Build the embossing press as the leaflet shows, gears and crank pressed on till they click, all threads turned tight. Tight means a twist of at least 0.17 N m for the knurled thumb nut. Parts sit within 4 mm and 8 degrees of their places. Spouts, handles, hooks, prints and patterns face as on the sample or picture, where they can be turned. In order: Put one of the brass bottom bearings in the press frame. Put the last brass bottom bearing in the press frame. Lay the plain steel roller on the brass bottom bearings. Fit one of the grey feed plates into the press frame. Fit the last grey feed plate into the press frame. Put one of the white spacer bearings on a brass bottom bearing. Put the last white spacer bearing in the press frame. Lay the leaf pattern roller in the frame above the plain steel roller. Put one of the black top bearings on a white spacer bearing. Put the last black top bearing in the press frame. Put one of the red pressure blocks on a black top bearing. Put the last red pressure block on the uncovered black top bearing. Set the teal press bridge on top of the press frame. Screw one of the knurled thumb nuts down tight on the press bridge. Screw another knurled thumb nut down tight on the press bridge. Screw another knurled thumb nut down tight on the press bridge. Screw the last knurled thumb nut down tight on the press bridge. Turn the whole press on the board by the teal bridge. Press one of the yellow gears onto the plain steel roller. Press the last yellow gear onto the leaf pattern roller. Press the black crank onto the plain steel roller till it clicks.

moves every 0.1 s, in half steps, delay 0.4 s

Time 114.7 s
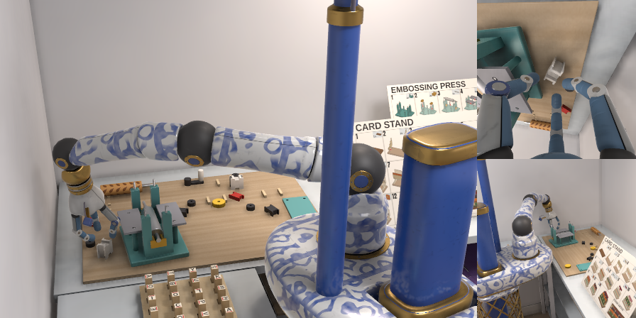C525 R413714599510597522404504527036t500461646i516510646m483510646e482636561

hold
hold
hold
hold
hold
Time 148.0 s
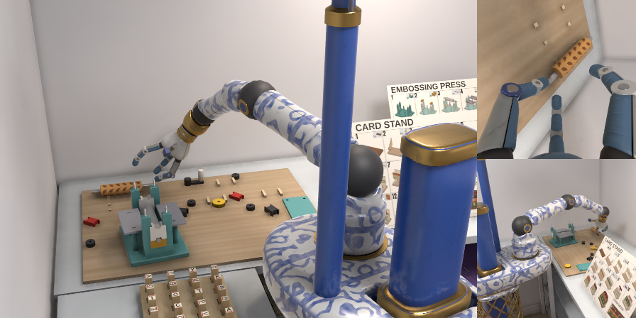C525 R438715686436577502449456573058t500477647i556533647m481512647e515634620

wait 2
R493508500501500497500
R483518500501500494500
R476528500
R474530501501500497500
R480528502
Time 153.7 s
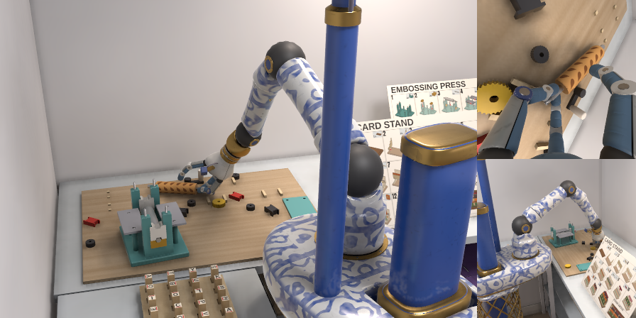C525 R473724678442579520472457586043t500496643i556533647m483508650e531610620

Rt500491505m500498498
Rt500494505m501497499
Rt500497503m502498499
hold
hold
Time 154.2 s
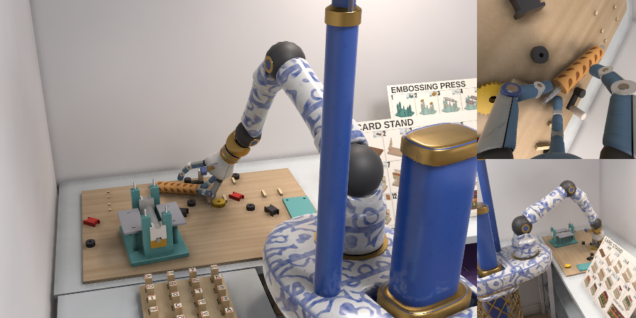C525 R473724678442579520472457586057t500482642i556533647m478514648e531610620

R500488500
R500474500m500499500
R500462500
R500456500
R499462498
R500472500
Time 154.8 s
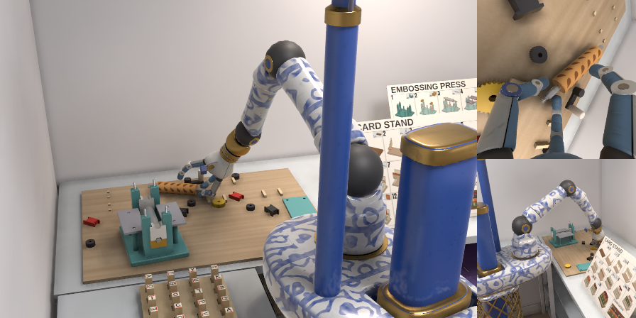C525 R473723678442579520472457586058t500477646i556533647m480512647e531609620

R501484502
R500494500
hold
hold
hold
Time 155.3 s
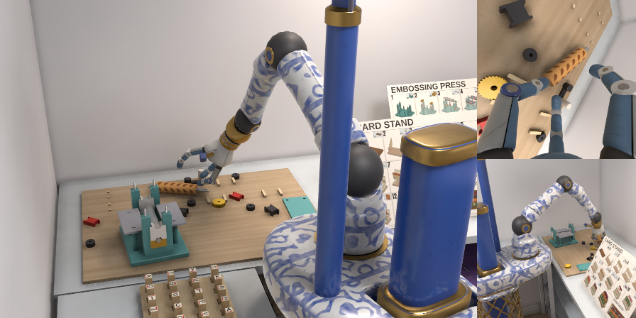C525 R473713678442579521472457586058t500477646i556533647m480511647e531603616

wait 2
Rt500488500i486492501m493505500
hold
Rt500488500i486492501m492505500
Rt500492500i489494499m491505500
Ri492495499m491505500
Rm493504500
hold
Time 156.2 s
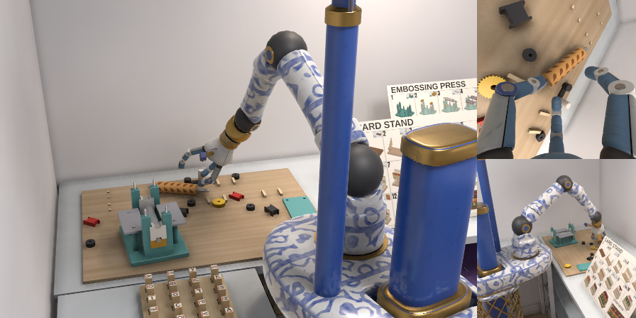C525 R473713678442579520472457586060t500469647i547527648m476514647e531602616

hold
hold
R496492501501504497500
R488486501497510492500
R480486502494520485500
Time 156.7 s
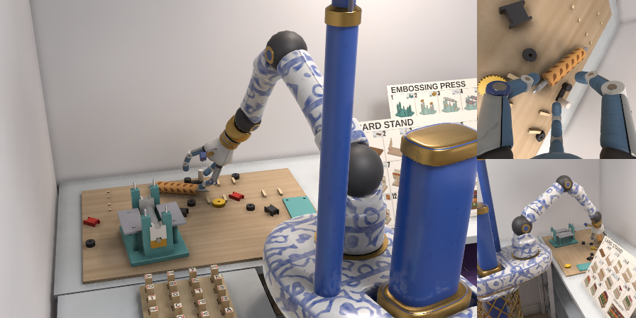C525 R473713678442579520472457586065t500461647i536521647m465520647e531602616

R469490504493530476500
R459490507491538470500
R452486509489542466500
R451484510485544464500
R452486511483544465500
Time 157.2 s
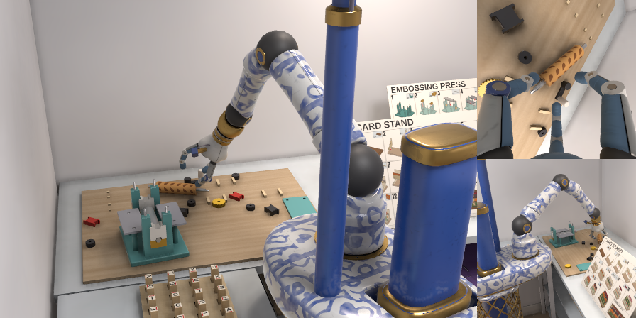C525 R470711678451584524478462590065t500461647i536521647m465521647e526601611

R456490511486540469500
R464494508487534475500
R481508504491522484500
R493522500495512493500
R498518501
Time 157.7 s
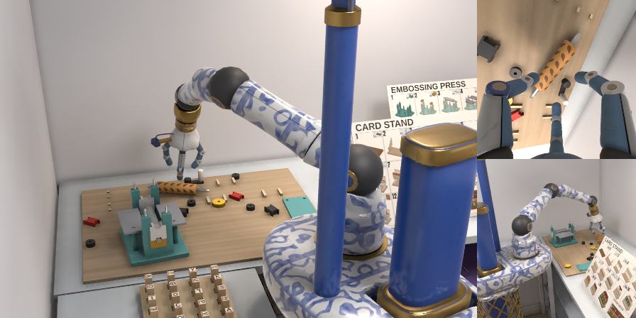C525 R458708681488597522505478597065t500461647i536521647m465521647e499618597

R498508501
hold
R501500502500500500500
hold
hold
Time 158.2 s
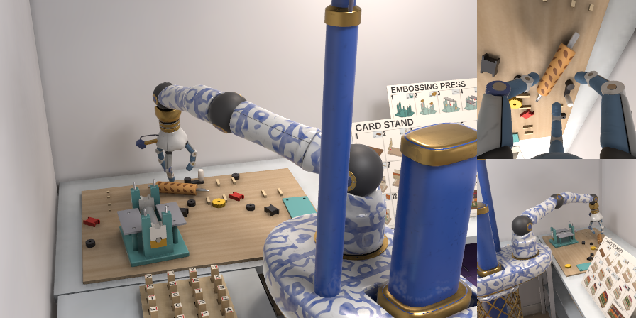C525 R454710681502598517517483597065t500461647i536521647m465521647e498635604

hold
R501510502
R501522504
R502532506
R502540506499498498500
R502540506
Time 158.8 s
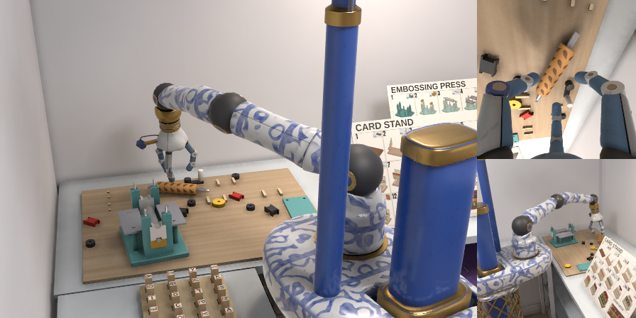C525 R454711681502598517517483597065t500461647i536521647m465521647e498636604

R503538508
R502532506
R499524506
R499514503
hold
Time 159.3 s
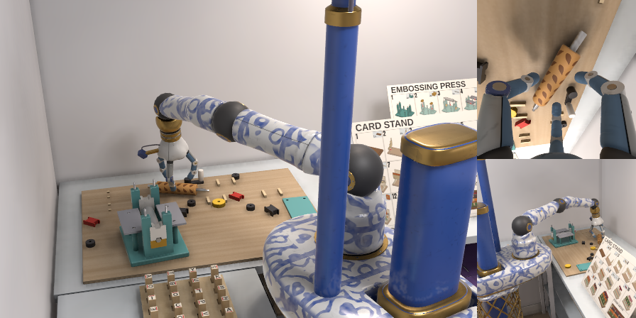C525 R454719683502599517516483597065t500461647i536521647m465521647e500643607

hold
R500500500
hold
hold
hold
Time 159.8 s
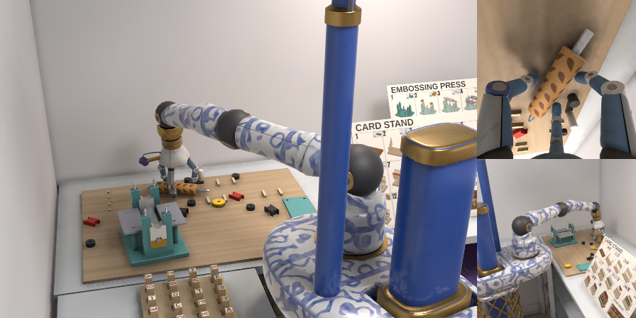C525 R454725684502599517516483597065t500461647i536521647m465521647e502648610

Rt500520500i485492500m514492500
Rt500519501
Rt500520500i486492500m514492500
Rt500522497i488491498m512491499
Rt500525494i487488496m514487496
Rt500524493m513485496
Ri490486496m510485496
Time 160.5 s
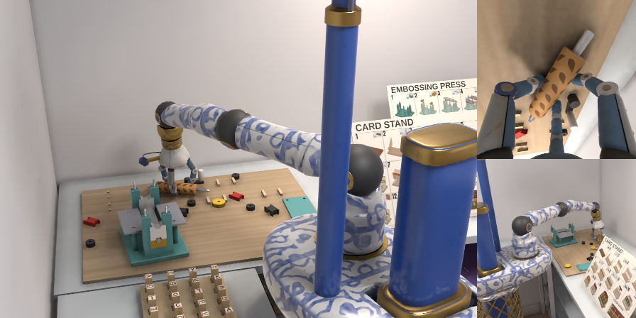C525 R454725684502599517516483597047t500471648i527517648m473517647e502648610

Ri492486496m508485496
Ri493487497m507485496
hold
hold
R500486500
